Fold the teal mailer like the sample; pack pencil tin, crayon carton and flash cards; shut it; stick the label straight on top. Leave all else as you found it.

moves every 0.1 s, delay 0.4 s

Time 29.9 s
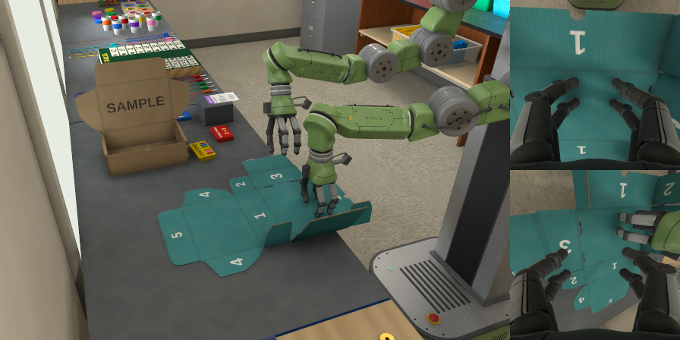C533 R519665532506589456533456416079t518452647i518548647m482548647r482452647e589617579 L545687498501600501537500407048t519532647i518468647m482468647r482532647e621619499

R476525493498504506500 L507511501496500513500
R491525495499502503500 L506510501496501511500
R501515490 L505510501498501506500
R505504485 L503509500r500499500
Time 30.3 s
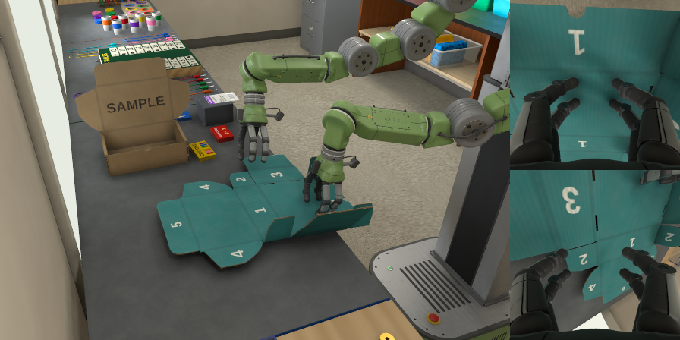C533 R497671530495586449532453418079t518452647i518548647m482548647r482452647e575611578 L546687499483598493537500407048t519532647i518468646m482468648r482531648e634627501

R507498482 L502509500500500500500
R506498484 Li500499501
R504499491 Lr500499500
Lt501500501r500500501
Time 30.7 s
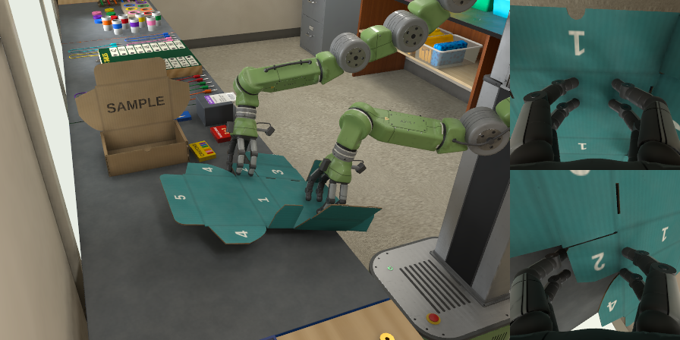C533 R491680527490584447532452418079t518452647i518548647m482548647r482452647e571609577 L547688499468594488537500407047t518532646i518468646m482467647r482530647e644633502

R501500499 Lr500501500
hold
Li500498501
Rt500501500
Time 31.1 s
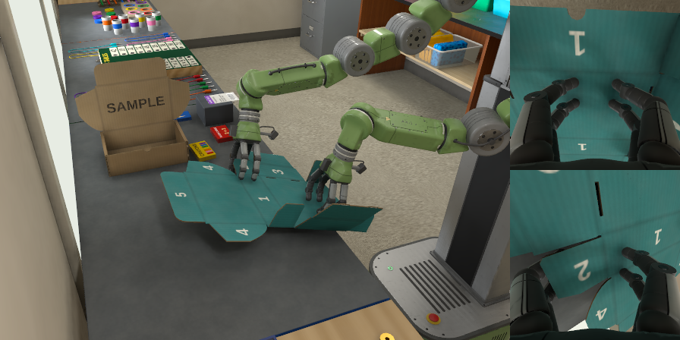C533 R493679521489584448532453418080t518451647i518548647m482548647r482452647e573610574 L547688499467594487537500407047t518532646i518468646m482468647r482530646e644633502

R500501498
Lr500501500
hold
Rt500501500 Lr500502501
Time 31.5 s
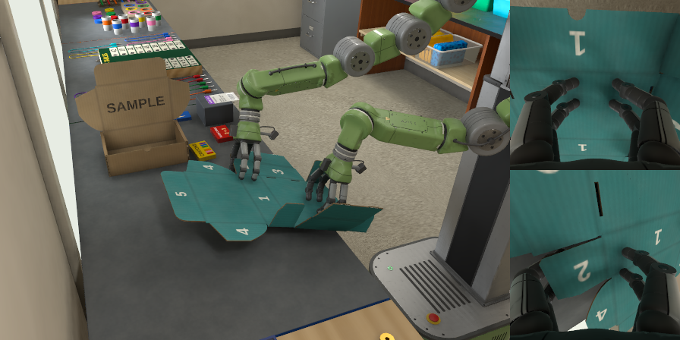C533 R493679521489584447532453418080t518451647i518548647m482548647r482452647e573610574 L547688499467594487537500407047t518532647i518469646m482468646r482531646e644633502

Li500497501
Ri500499500m500499500r500501500 Lr500502501
R502497495501501501500t500499500i500493500m500493500r500507500 L501509499503500495500m500500501
R506491489503501503500i500488500m500488500r500512500 L500509498505500488500r500503501
R508488483503501503500i500488500m500488500r500512500 L499509498507500483500i500496502
R509488479503500501500t500502500 L499509497507500482500t500500499m500499500
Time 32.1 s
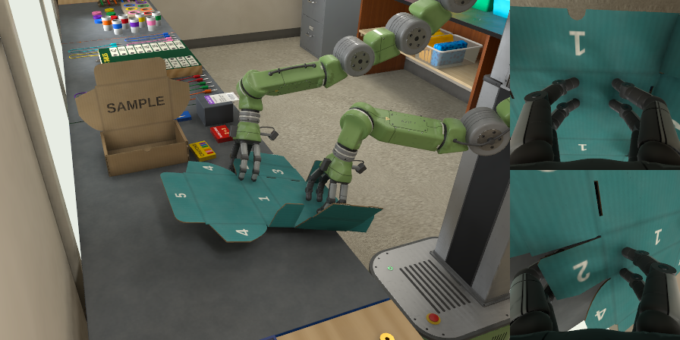C533 R493679521489584447532453418079t518452647i518548647m482548647r482452647e573610574 L547688499467594487537500407047t518532647i518469646m482468646r482531646e644633502

R509492475502500500500t500517499i500482497m500482497r500519497 L499509497507500482500
R510496473t500531495i500466489m500466489r500536489 L499510497507500482500i500496501r500503501
R511503472t500536491i500458482m500458482r500546481 L500510498507500482500i500496501
R511509472t500491501i500515503m500515503r500487502 L501510498506500482500
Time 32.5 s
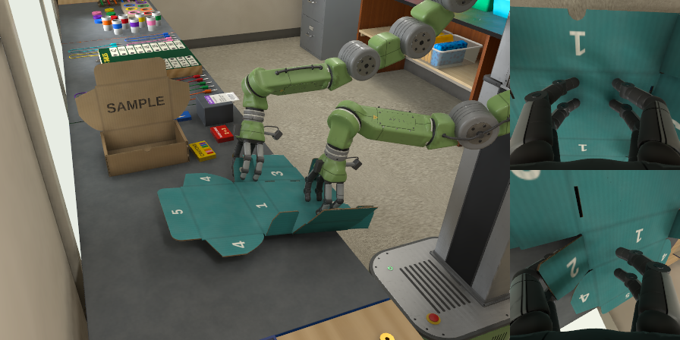C533 R495676516486585450532456416070t518451647i518537647m482537647r482462647e576613572 L546688499483598494537500407047t519532647i518469647m482468647r482531646e635628502

R510517476t500490504i500524508m500524508r500477508 L502510499504500487500t500500501i500498500m500500501r500503502
R507523480t500483506 L504510499503500493500i500502499
R505519487t500496502 L505511499
R502508495500500501500
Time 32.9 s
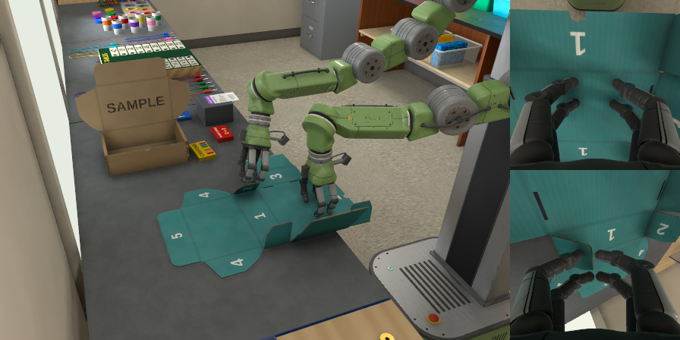C533 R500675505486586451532457416004t518482641i518502635m482505637r482494637e579612567 L545687499507600503537501407050t519532646i518466648m482468646r482532645e619617499

R501501503t500498501 Lr500503503
R497494511
R494486516t500499500 Lm500500502
R492482519 Lr500503503
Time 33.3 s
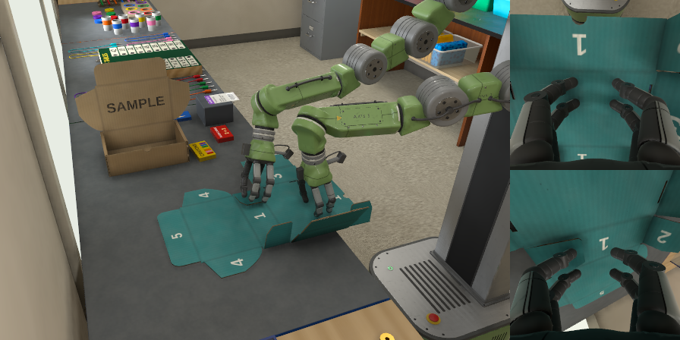C533 R502681499486586452533458415049t518466647i518531646m482532646r482469647e578612562 L544687499514599506537500407049t519532647i518467647m482468646r482532646e611610498

R492485520t500501500
R491489521t500501500
R493495521503500500500t500502499
R495500521507500501500t500502499
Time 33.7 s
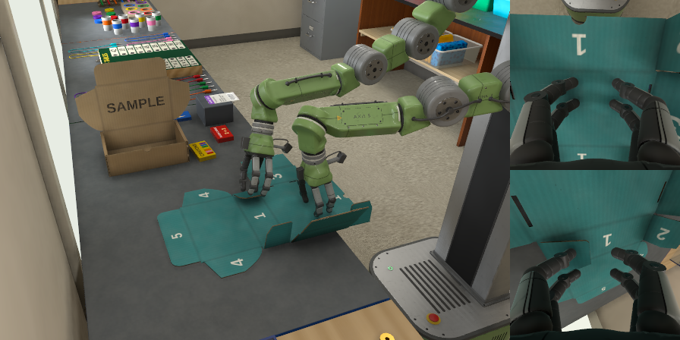C533 R501677503486586451533458415050t518465647i518532646m482532646r482468647e579613564 L544687498514599506537500407049t519532647i518467647m482468646r482532646e611611498

R498503516511500502500 L505514499
R502506510514500503500 L505516499
R505507504516499504500 L505518499m500499501r500503502
R505508502517499504500 L506520499r500503502
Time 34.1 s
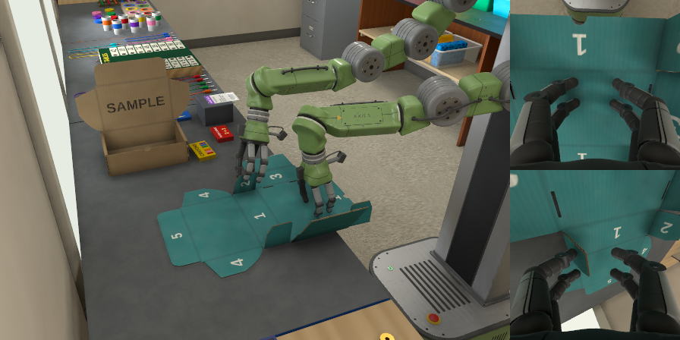C533 R498673512485587454533460414049t518467647i518532646m482532646r482468647e578612568 L544687499514599505537500407049t519532647i518467647m482468647r482532647e611611498

R505509501517500504500 L506521499
R504510501517500504500
R503507500512500503500
R500504499
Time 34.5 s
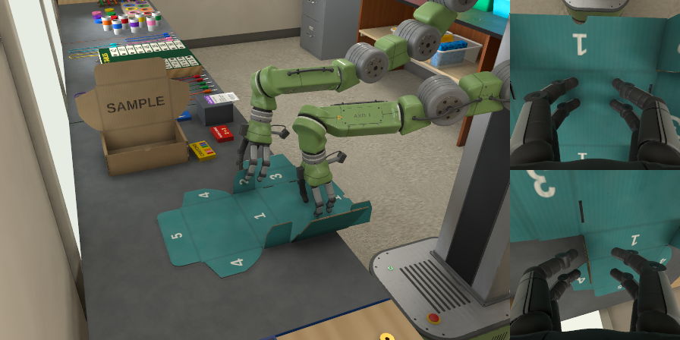C533 R499675517481594472535480409048t518468646i518532646m482532646r482468647e580613567 L544687499513599505537500407049t519532647i518467647m482469646r482532646e611611498

Lm500498502
hold
Lr500502503
hold
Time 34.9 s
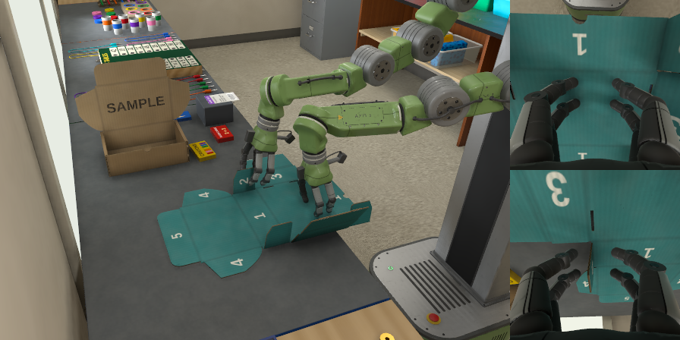C533 R501678519476596490536499407048t518468646i518532646m482532646r482468647e583613561 L544687499512599505537500407049t519532647i518467647m482468646r482533646e611611498

hold
R496503498 Lr500502504
Lm500497503
R496503499
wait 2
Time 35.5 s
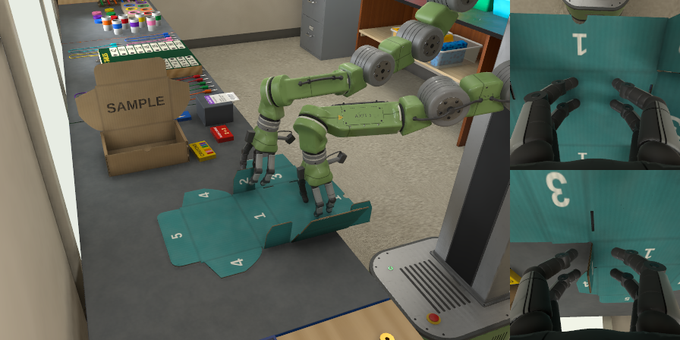C533 R501678519476596490536499407048t518468646i518532646m482532646r482468647e583613561 L544687499512599505537500407049t519532647i518467647m482468646r482533646e611611498

Rt500501500i500499500m500499500r500501500
Rm500491502r500509502
Rm500483496r500517496
Rm500483496r500518495
Rm500482494r500518494
Rm500486496r500514496 Lm500496502
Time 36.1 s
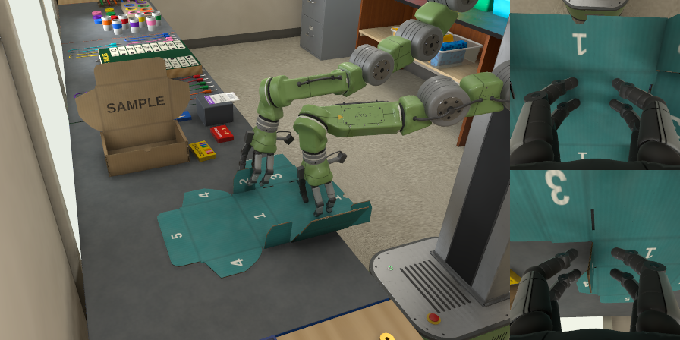C533 R500678519476596490536499407047t518468646i518532646m482532646r482468647e582612561 L544687499512599505537500407049t519532647i518467647m482468647r482532647e611611498

Rm500487496r500513496
Rm500488496r500512496
Rm500488496r500513495 L505521499
hold
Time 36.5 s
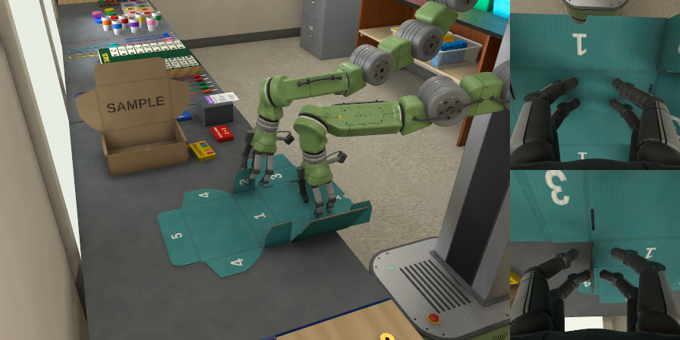C533 R500678519476596490536499407046t518468646i518531646m482512642r482488642e582612561 L544687499512599505537500407049t519532647i518467647m482468647r482532647e611611498

Rm500488495
hold
hold
Lr500503503
hold
R498504499 Lm500495502
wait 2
R504501502501500498500
R511498504502500496500
R515498505502500495500
R516499506502500494500 Lr500503503
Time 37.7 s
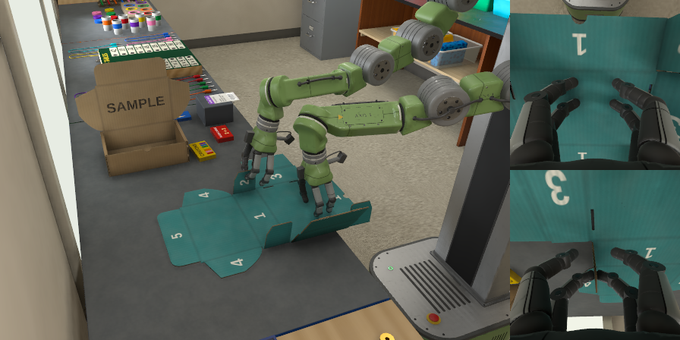C533 R500678519475596490536499407046t518469646i518531646m482507642r482493642e582613561 L544687499512599505537500407049t519532647i518467647m482468647r482532647e611611498

R518501507503499494500 Lr500504503
R518503507503499494500 Lr500504503
R519506506502500495500 Lr500505503
R518509506502500495500 L509521500502500495500r500506503
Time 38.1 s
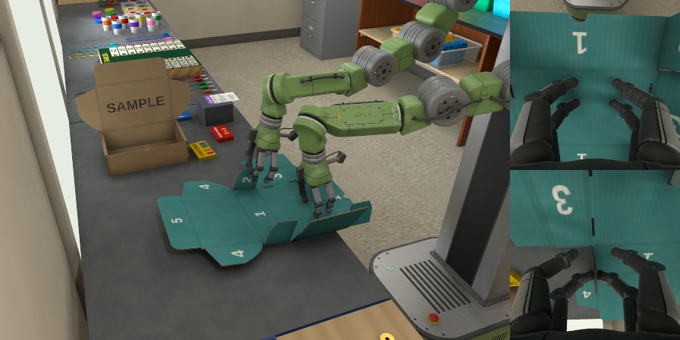C533 R504676520479597492536500407046t518469646i518531646m482507642r482493642e584614562 L544687498512599505537500407049t519532647i518467647m482468647r482532647e611611498

R518512506502500494500 Lr500507503
R516514506502500494500 Lr500507502
R515517506502500494500 Lr500508502
R513520505502500495500
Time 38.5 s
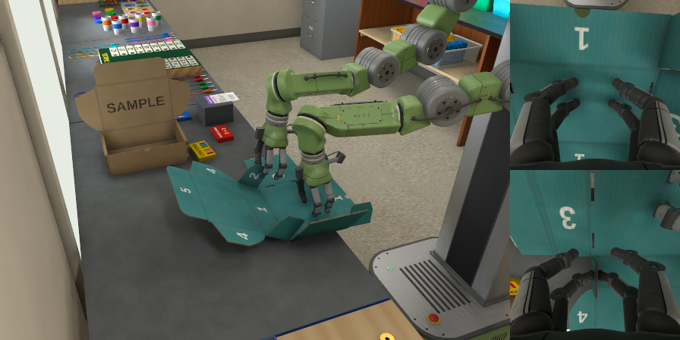C533 R511676523485599494536500407046t518469646i518531646m482507643r482493642e587615563 L543687498512599505537500407049t519532647i518467647m482468647r482530646e611611498

R511522504502500496500 Lm500494502r500508503
R508523503 Lr500508503
R505523502 Lr500509503
R502520501
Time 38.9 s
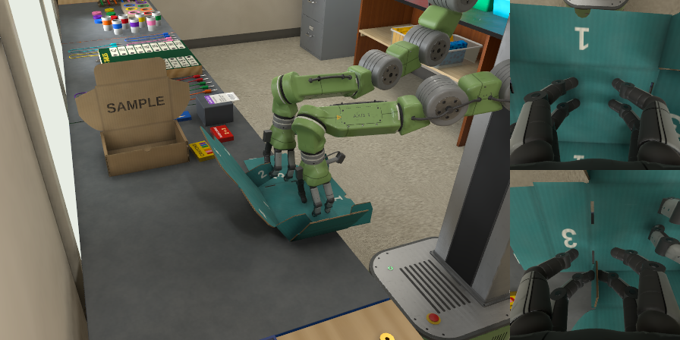C533 R518680526491600496536500407046t518469646i518531646m482507642r482494642e590617565 L543687498512599505537500407049t519532647i518467647m482468646r482530646e611610498

R499513500 Lr500510503
R499512500i500500501
R499512500501500498500i500500502 Lr500511503
Rt501501501
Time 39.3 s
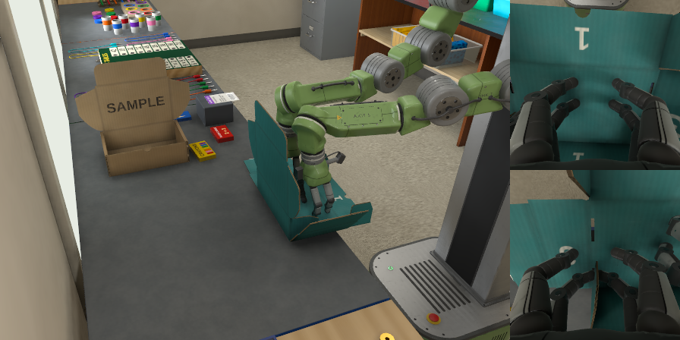C533 R522687527494600498536500407046t518469646i518531646m482507642r482494642e592620566 L543687498512599505537500407049t519532647i518467647m482468646r482530646e611610498

Ri500501503 Lm500493503
Rt501502501 L510517500t500502499i500499499m500491502r500514503
Ri500502502 L514501501501500499500r500515503
L520485502500500504500i500499500m500491502r500515503
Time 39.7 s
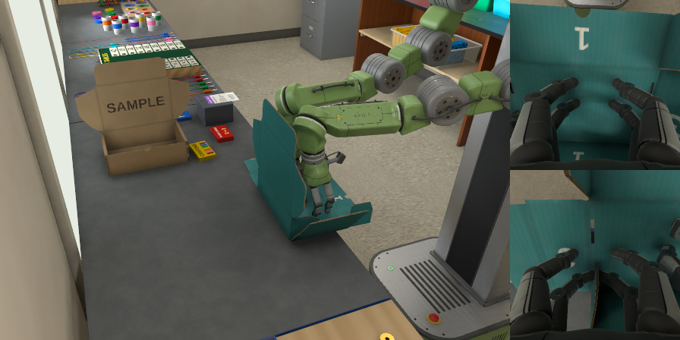C533 R522687527494600498536500407046t518469646i518531646m482507642r482494641e592620565 L543687498512599505537500407049t519532647i518467647m482468646r482530646e610610498

Rt499500499i500501499 L522480508500500511500m500497500e551527505
Rt498500498i500502499 L522483515499499517500m500504499r500496499e559535507
Ri500502498 L525492520498499520500t500500501m500506499r500491498
Rt498500498i500503499 L525494522498498523500m500505499r500490498
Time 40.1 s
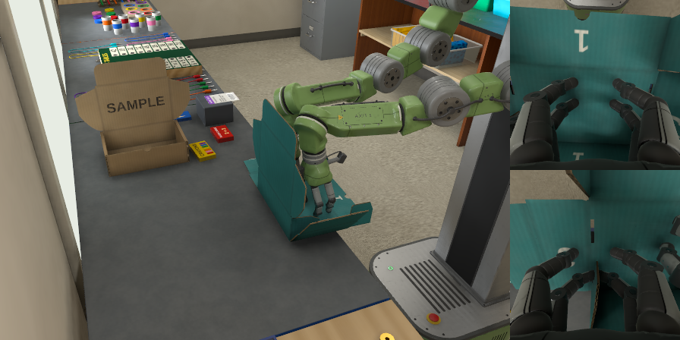C533 R522687527495600497537499407045t519469647i518530647m482507642r482494641e592620565 L545687499511599505537501407051t519534646i518467646m482464648r482535647e614612498

Rt499500500i500504501 L525499523499497523500
Rt500500501i500504502 L524503524500495523500
L521508526501494524500
Rt502500502i500500502 L519513527502492524500
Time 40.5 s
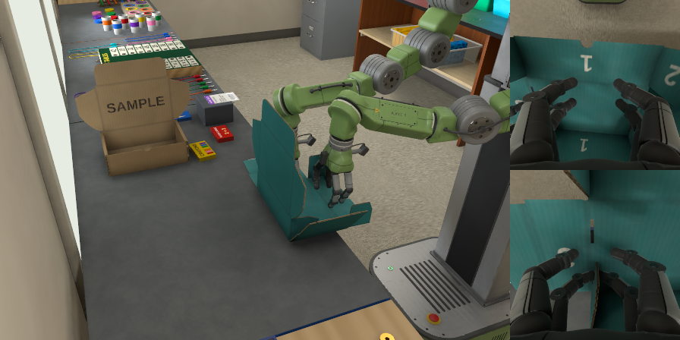C533 R521688527495600498536500407045t518469646i518531645m482507642r482494641e592621565 L554680504488599503537507407052t519534646i518466647m482463647r482540648e638625501

Rt503500502i500499503 L517517527503491523500
Rt504499503i500498503 L515519527503491523500
Rt504499502i500498503 L515521527504491523500
Ri500500503 L514523528504491523500
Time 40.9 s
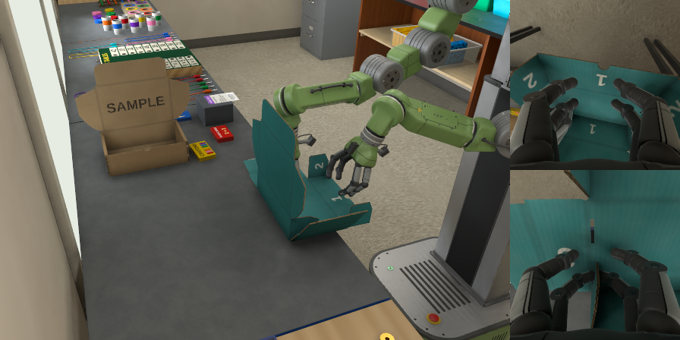C533 R521688527494600498536500407045t517469646i518531645m482507642r482494641e592621565 L563680514455590500539519410052t519534647i518466647m482466647r482535647e665636502

Rt501499500i500501502 L510532527504494519500
L502542524503496514500
L492534512501498507500
Rt496501499i500503499 L483515500
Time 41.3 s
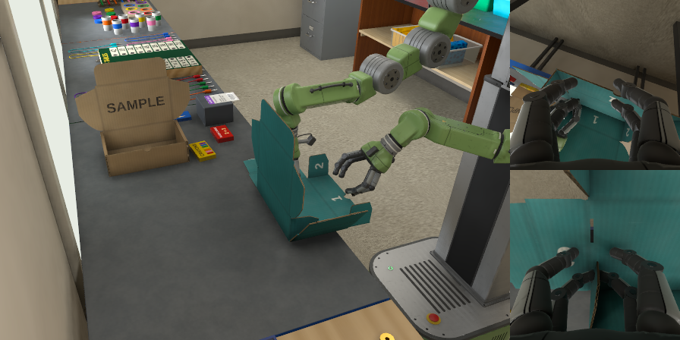C533 R521687526495600498537500407044t520469648i518530647m482508642r482494642e591620565 L569687525429570494542535416052t519534647i518466647m482466647r482535647e683641497

Rt494501497i500505498 L480498493
Rt493501496i500507497 L481490492501500499500
Rt495500497i500507498 L485483494501501499500
Rt498499499i500506500 L489477496501501498500
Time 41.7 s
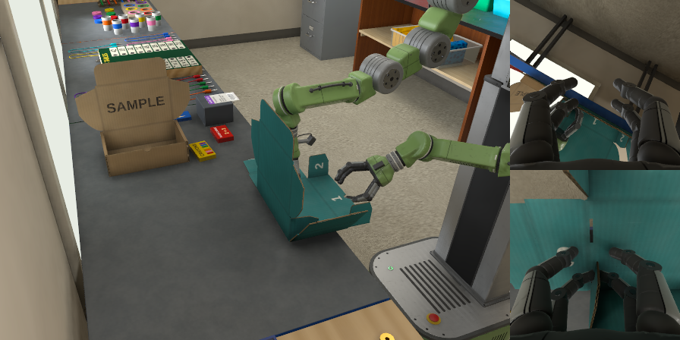C533 R521687526495600497536499407044t521469648i518529648m482508642r482494642e591620565 L570701534417554491539547421052t519534647i518466647m482466647r482535647e682646496

Rt502499502i500504503 L489474496501500498500
L487475496502500498500
L485477495502501497500m500497500
Rt507500503i500495503 L483480493
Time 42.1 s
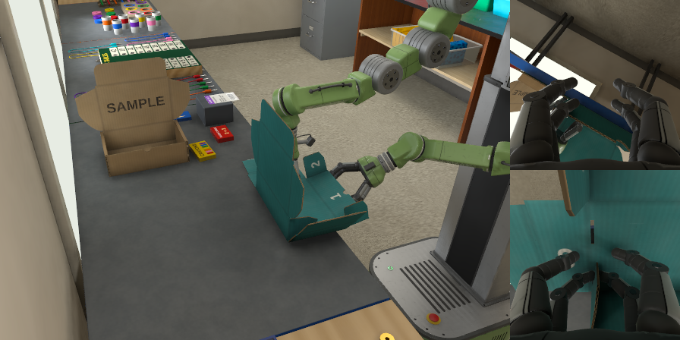C533 R521688526494600497536500407047t514470644i518533644m482507642r482494641e591620565 L563698531417555492538547420052t519534647i518466647m482468646r482535647e680646498

R504510502502500497500t509500503i500492503 L480483492501500498500m500496500
R504507502503500494500t509500503 L479486492502501498500
R503506503504500492500t507499501i500491502 L483489493m500495501
R503504503504500491500t500498500i500492500
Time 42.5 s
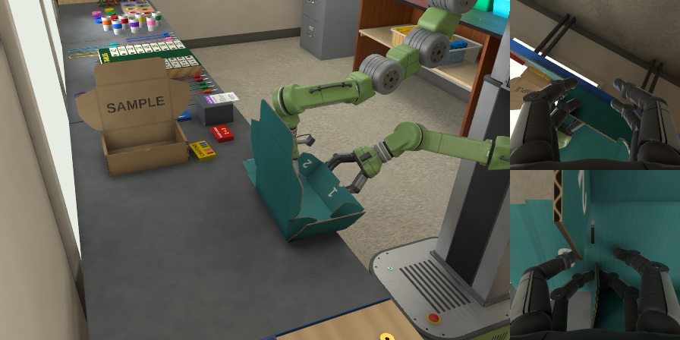C533 R521688526494600497536500407048t516469645i518534645m482507642r482494642e591620565 L559689530418558495538547420052t519534647i518466647m482468646r482535647e678644499

R504503503503500494500t494497498i500493498 Lm500494501
Rt493500499i500504498 L500498500500499500500
Rt495501499 Lm500494501
R504503501500500499500
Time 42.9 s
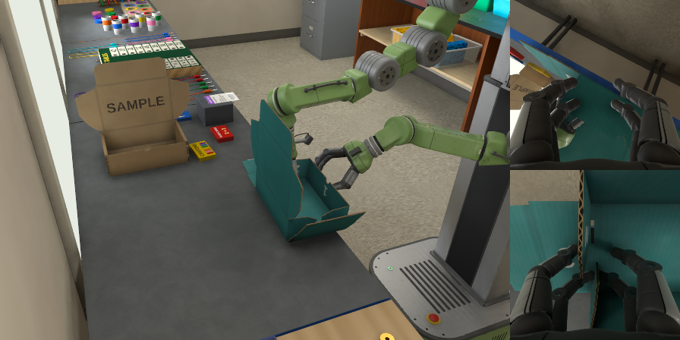C533 R521687526501600500536500407044t525470648i518530649m482507642r482493642e587616563 L551684527420560497538547421052t519534647i518466647m482468646r482535647e673642502

Lm500494501
Rt500503500i500498500
Rt500517501i500491502
Rt500521499i500482496
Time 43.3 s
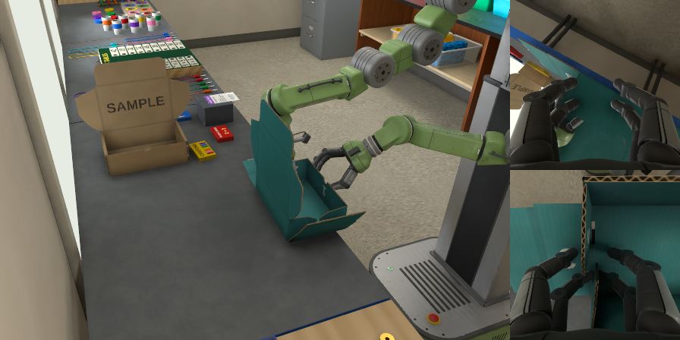C533 R521687527506600502536500407044t519468647i518528647m482507642r482493642e585614562 L551684527420560497539547421052t519534647i518466647m482467646r482535647e673642502

Rt500522497i500482495 Lm500494501
Rt500517495i500482494
Ri500484494
Ri500486495
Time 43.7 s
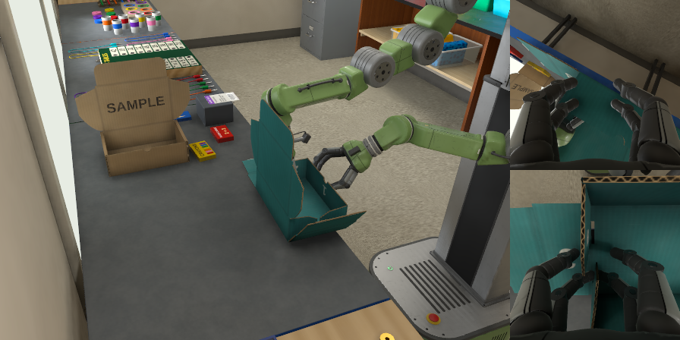C533 R521687527506600502536500407040t518473647i518529647m482507642r482493642e585614562 L551684527420560497539547421052t519534647i518466647m482466646r482535647e673642502

Rt500509497i500484492
hold
hold
Rt500507496
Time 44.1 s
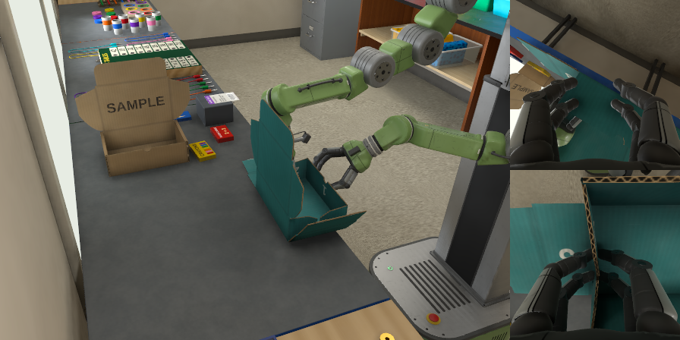C533 R521687527506600502536500407000t518495645i518510643m482507642r482493642e585614562 L551684527420560497539547421052t519534647i518466647m482466646r482535647e673642502

Rt500510493
Rt500514490
Rt500517489 Lt500498500i500501500m500496502r500498500
R504506501500500500500t500519489 Lt500496499i500504499m500503500r500496499
R504509501499500502500t500521488 Lt500491498i500512498m500511498r500488498
R504511501499500503500 L508489489500502496500t500499500i500501500m500501500r500499500
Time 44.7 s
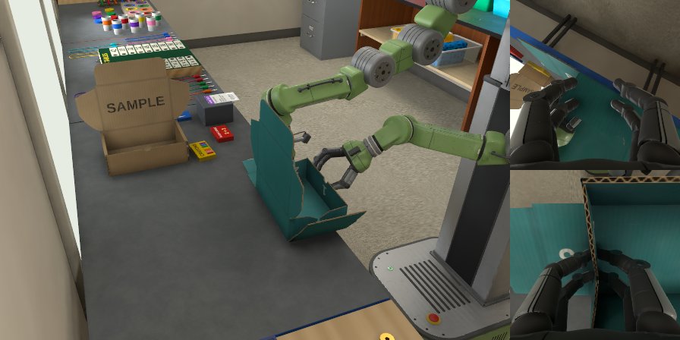C533 R521687527506600502536500407000t518495645i518509642m482507642r482493642e585614562 L551684527420560497539547421052t519534647i518466647m482466646r482535647e673642502

R504513502499500503500 L520476475501505491500
R504513502500500502500 L520466463502509485500t500504501
L508461456502512481500
R503513502 L500459452503514480500
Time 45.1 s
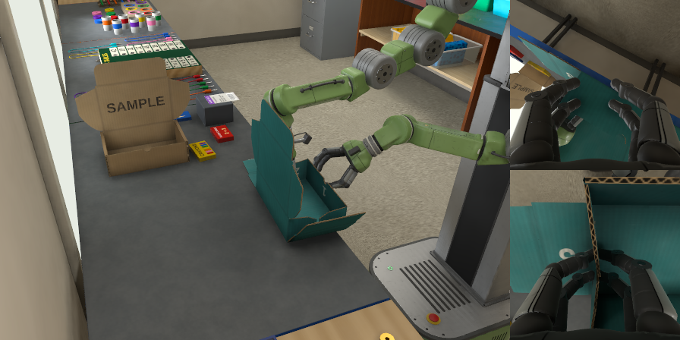C533 R521687527503600501536500407000t518498643i518511643m482507642r482494641e586615563 L551683526420560497539547421040t519528646i518472646m482472646r482528646e673642502

R503513502 L498460450504514480500
R503512502500500500500 L500463447504512481500
R504512502499500503500 L501465443505510483500
R504512502498500505500 L503468441506508484500
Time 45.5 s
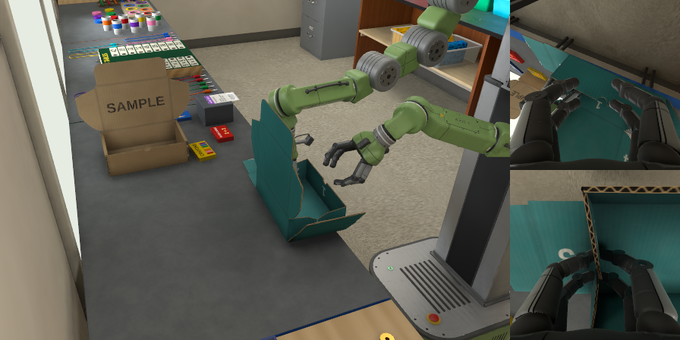C533 R521688527499600500536500407000t518499643i518512642m482507642r482494641e588618564 L558669511435576509537541417047t519532647i518469647m482469647r482532647e675637501

R504511502498500506500t501500500 L503471440507507485500e455465467
R504511502498500506500 L503478439508507487500
R504511502498500506500t500499501 L503487437508506489500
R504510503499500504500t500501501 L505501437509504493500
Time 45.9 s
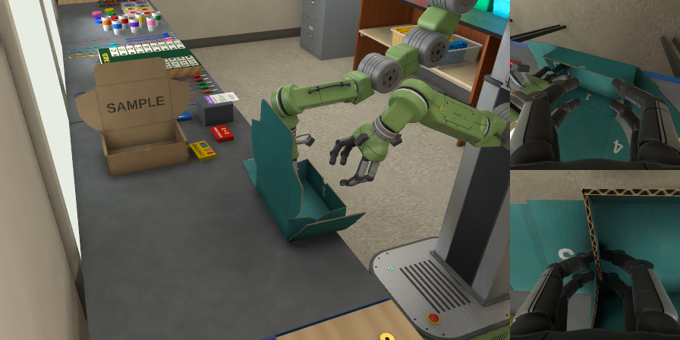C533 R521688527495600498536500407000t518499643i518512642m482507642r482493641e590619565 L559655489458588524533539414047t519532647i518468647m482469647r482532647e657626496

Rt499503501 L505511438510503497500
Rt499505500 L504524442511502499500
L503532446511502500500
L501545461512501502500
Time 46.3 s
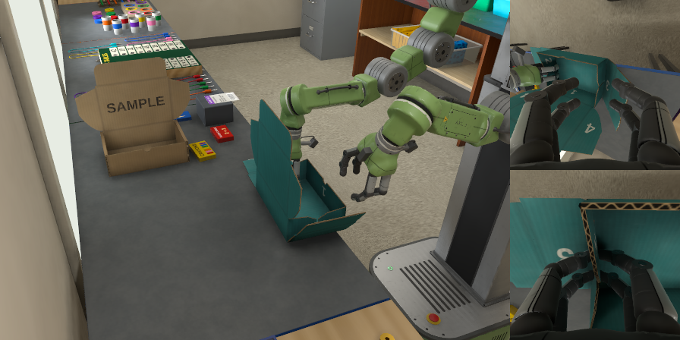C533 R521688526486599494536500407000t519497643i518510642m482507642r482493642e596623567 L561647463476589538532544416047t519532647i518468647m482469647r482532647e641612480

L498555479512500504500
L495549501508499504500
L491528518
L490506527496499500500
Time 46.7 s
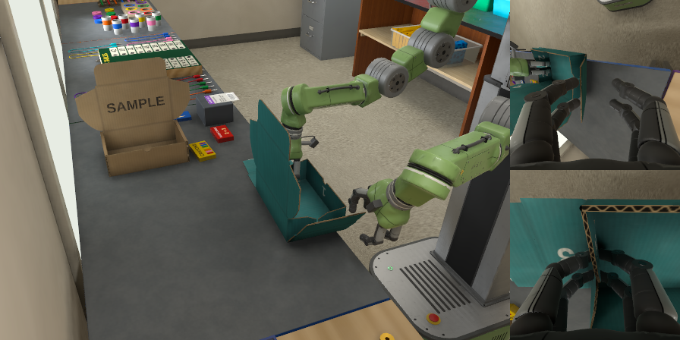C533 R521687526486599495536500407000t519497644i518511642m482507642r482493642e597624568 L563657440479581554529558424047t519532647i518468647m482469647r482532647e633606461

L490490528492500498500
L491482527489500496500
L491480525487500495500e500504526
L491480525485500494500
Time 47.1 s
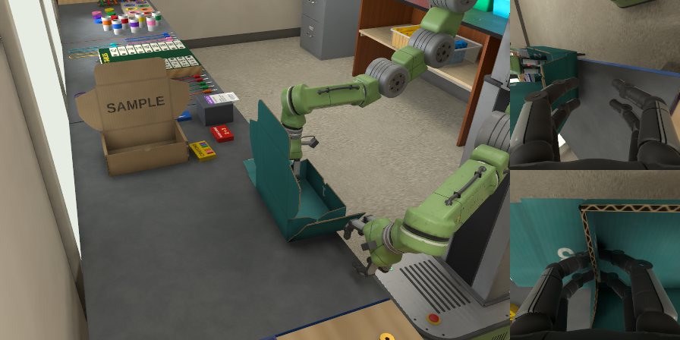C533 R521687526486599495536500407000t519497644i518511642m482507642r482493642e597624568 L560673441476574563527567431047t519532647i518468647m482469647r482532647e630611454

L490480525483500493500
L490483526483500493500
L490488526483500493500
L490494526484500494500i500499500
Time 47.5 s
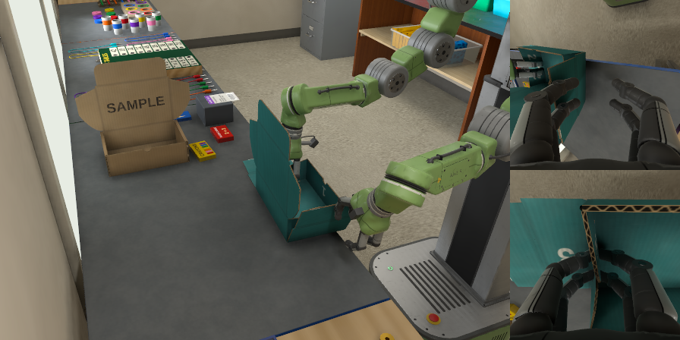C533 R521687526486599495536500407000t519498644i518511642m482507642r482493642e597624568 L557666451480585549531553421047t519532647i518468647m482469647r482532647e631614465

L490498526487500495500
L491502526490500496500
L491507525493500497500
L491511523496500498500
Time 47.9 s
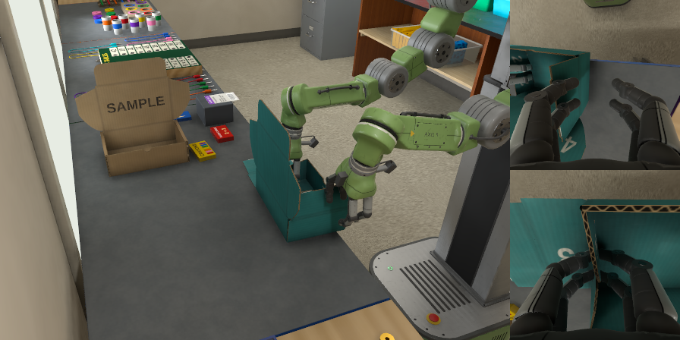C533 R521687526486599495536500407000t519498644i518511642m482507642r482493642e597624568 L553660461489596526535528411047t519532647i518468647m482469647r482532647e629612476

L492515521498501499500
L493518518i500497501m500499500
L494521515500500500500i500496501
L497525510501499500500i500495501m500497500
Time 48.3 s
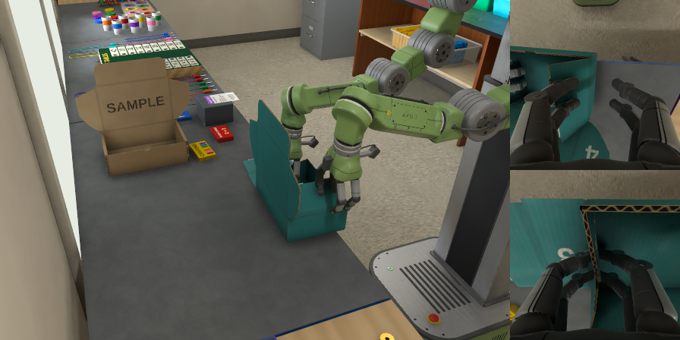C533 R521687526486599495536500407000t519498644i518511642m482507642r482493642e597624568 L549662470495599513536514408046t519532647i518469646m482469647r482532647e625612484

L499527505502500501500m500497500
L501527500503500501500i500496501m500496501
R503512502 L502528496503500501500i500499500
L502520496i500501500
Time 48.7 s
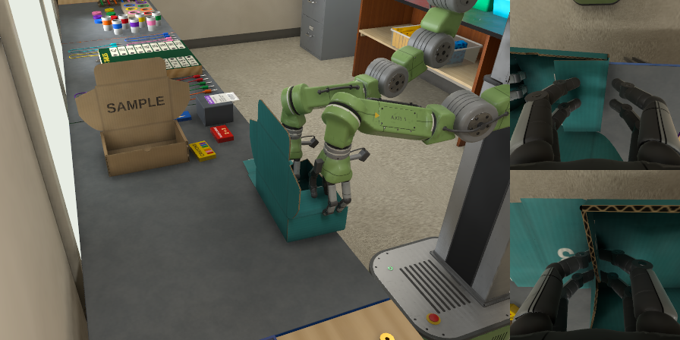C533 R521687526486599495536500407000t519498644i518511642m482507642r482493642e597624568 L546669477496599512536513408046t519532647i518470646m482470646r482532647e624615487

L501510498i500502500
Li500503500
Lm500502500
Lt500499500i500501500m500499500r500499500
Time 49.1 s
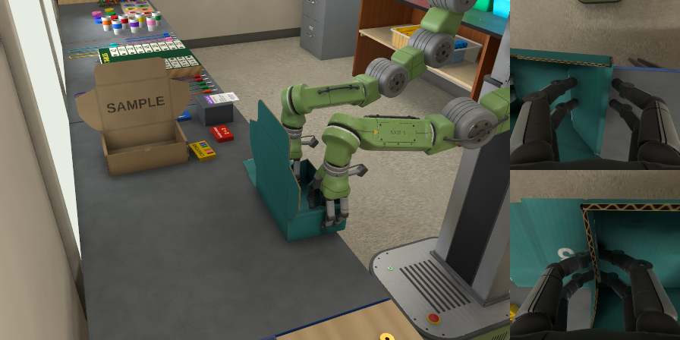C533 R521687526486599495536500407000t518498644i518511642m482507642r482493642e597624568 L546680477494598516536517408050t519532647i518466647m482466647r482532647e624619487

L498502498499500500500t500495500m500500499r500495500
L495503497497501499500
L493504496495501498500t500495500m500501500r500495500
L493504496495501498500t500495500i500501500m500500501r500495500
